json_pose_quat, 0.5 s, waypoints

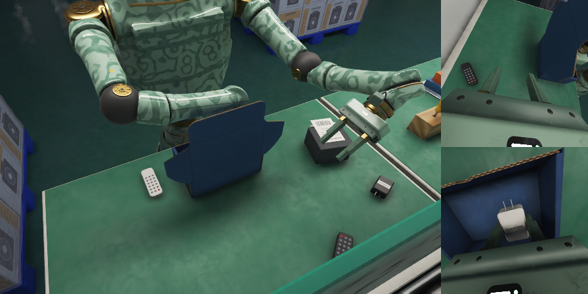R 383 45 866, -1 -1 -100, 1 100 -1, 45. L 605 218 1020, 0 -77 -64, -100 0 -1, 54. Base. Camera 916 -237 1536, -62 28 -73, 43 90 -1
{"right": {"position": [0.383, 0.045, 0.866], "rotation": [0.004, -0.007, -1.000, 0.005], "gripper": 0.045}, "left": {"position": [0.605, 0.218, 1.020], "rotation": [0.300, 0.638, -0.641, 0.303], "gripper": 0.054}, "base": [0.000, 0.000, 0.000]}

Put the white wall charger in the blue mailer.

{"right": {"position": [0.382, 0.045, 0.821], "rotation": [0.003, -0.007, -1.000, 0.004], "gripper": 0.061}, "left": {"position": [0.605, 0.218, 1.021]}}
